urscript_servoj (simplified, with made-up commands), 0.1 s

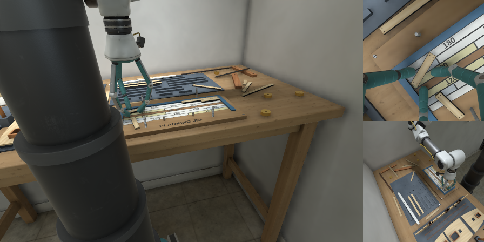R joints 43 43 -87 123 -139 82 63, 268 -83 845, 9 3 -100, -94 -32 -10, 28, tips 0 -21 199, 18 10 199, -17 10 200. Torso joints 529. Base. Camera -240 -78 1070, 84 -25 -49, -32 -95 -6
servoj([0.7519, 0.7557, -1.5154, 2.1442, -2.4343, 1.4273, 1.0977])
rq_move(214)
set_thumb([0.000, -0.021, 0.199])
set_index([0.018, 0.010, 0.199])
set_middle([-0.017, 0.010, 0.200])
set_torso([0.529])
set_base([0.000, 0.000, 0.0000])

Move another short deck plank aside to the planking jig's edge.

servoj([0.7484, 0.7553, -1.5171, 2.1412, -2.4393, 1.4229, 1.0972])
rq_move(213)
set_thumb([0.000, -0.021, 0.200])
set_index([0.018, 0.010, 0.200])
set_middle([-0.018, 0.010, 0.200])
set_base([0.000, 0.000, 0.0002])
